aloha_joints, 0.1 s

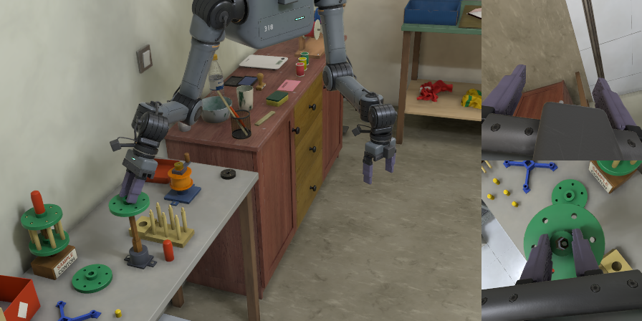R joints -14 13 61 111 -39 -87 -108, 211 -699 234, 1 -53 -85, -100 -3 0, 30. L joints 10 -5 -23 84 -2 -95 25, 460 61 98, 0 0 -100, 0 -100 0, 94. Torso joints 548. Base. Camera 1514 -1219 1092, -71 50 -49, 60 79 -7
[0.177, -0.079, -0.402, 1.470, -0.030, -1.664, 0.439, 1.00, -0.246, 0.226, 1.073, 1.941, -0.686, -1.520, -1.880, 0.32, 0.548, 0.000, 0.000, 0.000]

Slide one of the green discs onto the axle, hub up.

[0.178, -0.080, -0.402, 1.469, -0.030, -1.663, 0.439, 1.00, -0.291, 0.242, 1.036, 1.918, -0.664, -1.479, -1.841, 0.00, 0.548, 0.000, 0.000, 0.000]
